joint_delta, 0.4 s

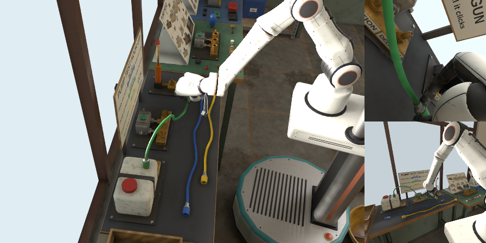R joints -22 34 116 103 -48 -75, 630 53 48, -1 -54 -84, 100 -6 3, 5, tips 21 49 176, 23 87 178, 9 64 90, -14 60 80, -31 59 72. Torso joints 573. Camera 352 1202 1115, 18 -67 -72, -95 -30 4

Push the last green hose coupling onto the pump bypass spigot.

R433532439599352639495t504526491i504474490m500500500r500500500l501500500
